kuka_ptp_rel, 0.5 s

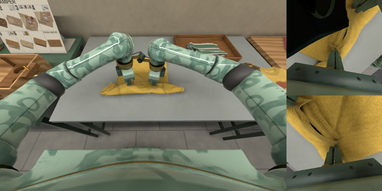R joints 80 20 -78 92 109 -117 33, 503 -62 830, 0 -1 -100, 97 -24 0, 4. L joints 73 21 -66 98 114 -133 45, 489 76 855, -1 -1 -100, -95 -31 1, 1. Torso joints 255. Base. Head 0 60. Camera 169 0 1271, 50 0 -87, 0 -100 0

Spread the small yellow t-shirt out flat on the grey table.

R: PTP_REL {A1 2.67, A2 3.23, A3 -0.08, A4 11.18, A5 3.21, A6 -3.62, A7 3.31}
R: GRIP(2.0)
L: PTP_REL {A1 0.29, A2 1.38, A3 -0.83, A4 7.90, A5 1.37, A6 -2.63, A7 0.51}
L: GRIP(1.4)
